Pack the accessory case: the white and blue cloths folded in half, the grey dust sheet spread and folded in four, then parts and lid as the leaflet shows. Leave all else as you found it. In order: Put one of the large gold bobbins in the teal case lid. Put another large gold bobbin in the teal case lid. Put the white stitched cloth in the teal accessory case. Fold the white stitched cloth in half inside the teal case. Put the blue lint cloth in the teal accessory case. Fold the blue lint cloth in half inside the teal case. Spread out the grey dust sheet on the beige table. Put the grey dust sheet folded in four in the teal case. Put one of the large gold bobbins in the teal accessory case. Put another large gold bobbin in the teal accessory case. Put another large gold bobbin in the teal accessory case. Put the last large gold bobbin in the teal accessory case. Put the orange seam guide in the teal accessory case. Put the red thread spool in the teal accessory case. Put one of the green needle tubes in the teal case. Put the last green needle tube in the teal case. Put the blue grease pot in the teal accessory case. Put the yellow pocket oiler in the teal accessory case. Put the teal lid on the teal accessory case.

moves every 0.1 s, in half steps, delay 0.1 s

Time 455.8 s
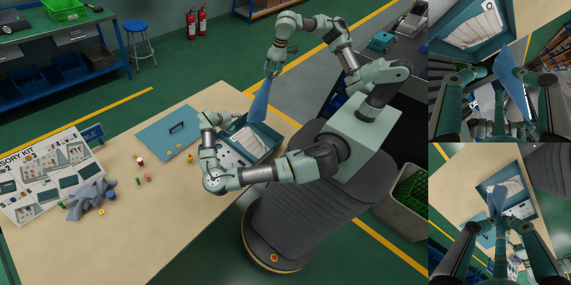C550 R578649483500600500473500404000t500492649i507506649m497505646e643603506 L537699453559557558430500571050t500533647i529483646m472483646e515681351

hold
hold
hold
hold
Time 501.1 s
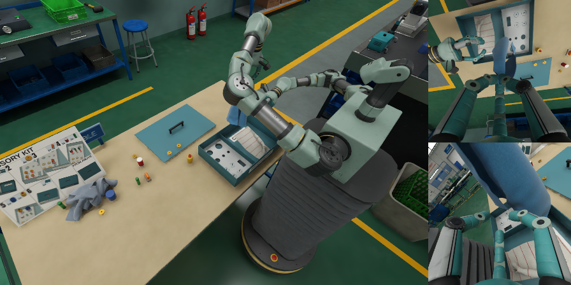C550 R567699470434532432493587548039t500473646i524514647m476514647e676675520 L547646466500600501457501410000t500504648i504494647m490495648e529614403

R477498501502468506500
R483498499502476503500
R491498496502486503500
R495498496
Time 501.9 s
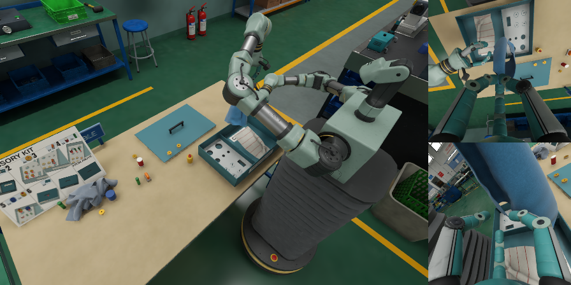C550 R563699471450531419478586546039t500473646i524514647m476514647e663677518 L547646466500600501457501410000t500504648i504494647m490495648e529614403

hold
R502498499
hold
hold
R501496497500498500500
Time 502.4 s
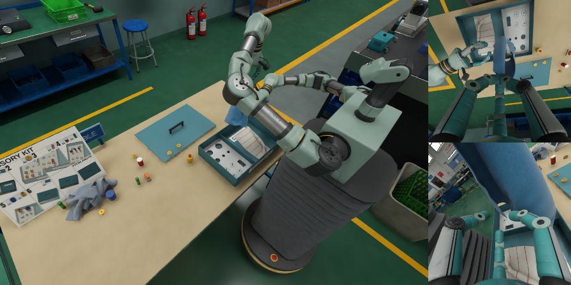C550 R563699471450531419479586546039t500473646i524514647m476514647e663677518 L547646466500600501457501410000t500504648i504494647m490495648e529614403

hold
hold
hold
R502498496
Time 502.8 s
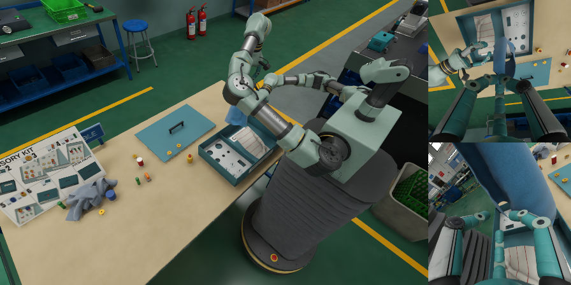C550 R563699471450531419478586546039t500473646i524514647m476514647e663677518 L547646466500600501457501410000t500504648i504494647m490495648e529614403

hold
hold
hold
hold
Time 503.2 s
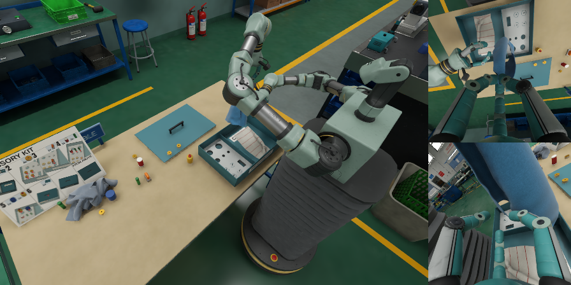C550 R563699471450531419478586546039t500473646i524514647m476514647e663677518 L547646466500600501457501410000t500504648i504494647m490495648e529614403

hold
hold
hold
hold
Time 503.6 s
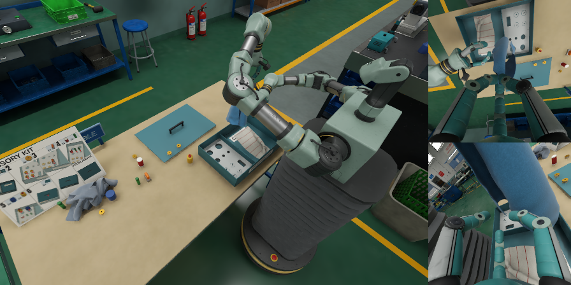C550 R563699471450531419478586546039t500473646i524514647m476514647e663677518 L547646466500600501457501410000t500504648i504494647m490495648e529614403

hold
hold
hold
hold
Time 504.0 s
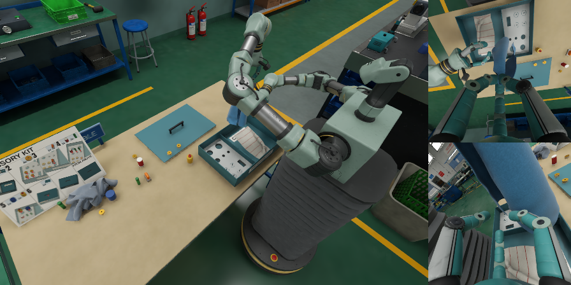C550 R563699471450531419478586546039t500473646i524514647m476514647e663677518 L547646466500600501457501410000t500504648i504494647m490495648e529614403

hold
hold
hold
R500498496
R500498493
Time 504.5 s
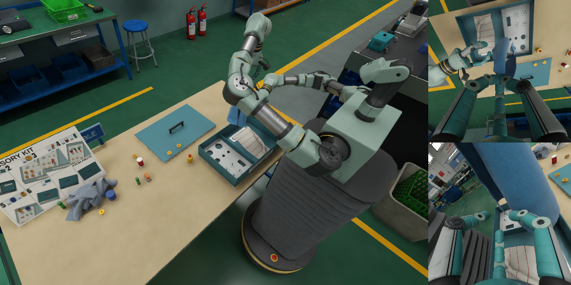C550 R563699471450531419478586546039t500473646i524514647m476514647e663677518 L547646466500600501457501410000t500504648i504494647m490495648e529614403

R498500489
R498500482
R498502478
R497502476
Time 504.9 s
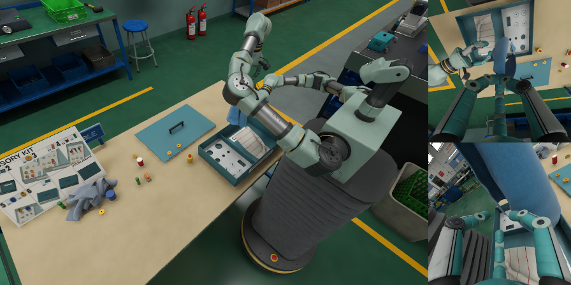C550 R563699469450531419478586546039t500473646i524514647m476514647e663677518 L547646466500600501457501410000t500504648i504494647m490495648e529614403

R497504476
R496502474
R496502474
R493502474
